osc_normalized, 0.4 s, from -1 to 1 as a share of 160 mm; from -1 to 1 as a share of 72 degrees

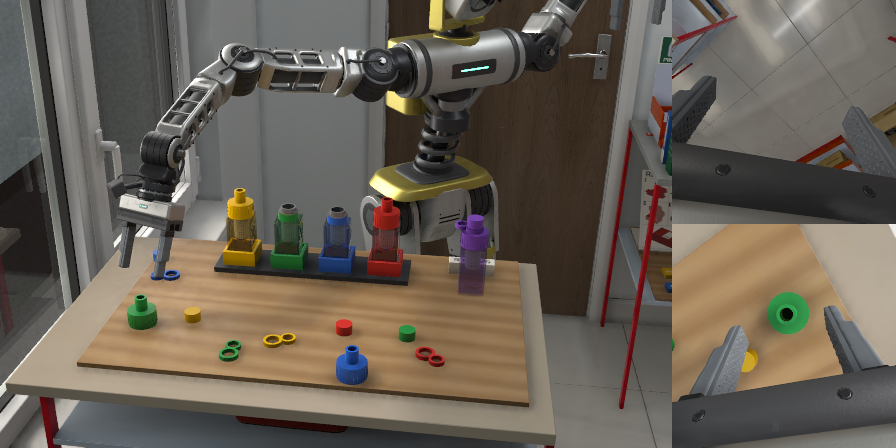R 233 -804 121, 22 -33 -92, -83 -55 0, 67. L 277 293 455, 0 0 -100, 0 100 0, 110. Base. Camera 1627 -1169 847, -80 43 -42, 48 88 0

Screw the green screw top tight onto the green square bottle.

[0.029, -0.050, -0.121, -0.012, -0.004, 0.050, -0.22, 0.000, 0.000, 0.000, 0.000, 0.000, 0.000, -1.00, 0.000, 0.000, 0.000]
